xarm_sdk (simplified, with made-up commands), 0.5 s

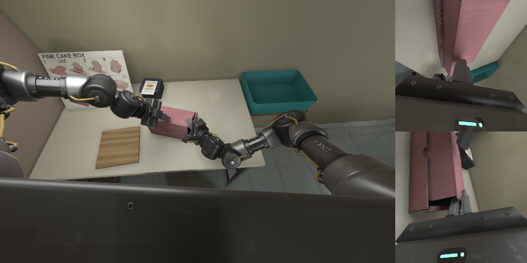R 502 68 109, 78 54 -32, 39 -2 92, 4. L 491 165 147, 33 -48 -81, 88 -16 45, 0. Base. Head 3 60. Camera 117 4 686, 50 2 -87, 5 -100 0
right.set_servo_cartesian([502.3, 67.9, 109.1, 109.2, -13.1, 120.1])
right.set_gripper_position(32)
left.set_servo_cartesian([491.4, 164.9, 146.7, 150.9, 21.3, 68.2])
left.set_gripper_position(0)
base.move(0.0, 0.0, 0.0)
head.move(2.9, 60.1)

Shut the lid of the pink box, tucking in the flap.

right.set_servo_cartesian([502.1, 67.8, 107.1, 109.6, -13.4, 120.0])
right.set_gripper_position(125)
left.set_servo_cartesian([491.1, 164.8, 146.5, 151.0, 21.3, 68.2])
left.set_gripper_position(2)
